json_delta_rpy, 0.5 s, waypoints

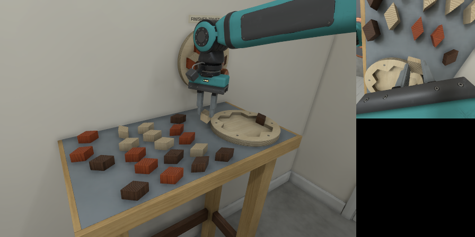R 495 189 76, 0 0 -100, 71 70 0, 29. Camera -51 461 342, 85 -28 -44, -30 -95 2

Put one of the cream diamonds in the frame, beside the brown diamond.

{"arm": {"position": {"x": 13.5, "y": -114.5, "z": 2.7}, "rotation": {"roll": -0.3, "pitch": -0.1, "yaw": -35.4}, "grip": 0.21}}
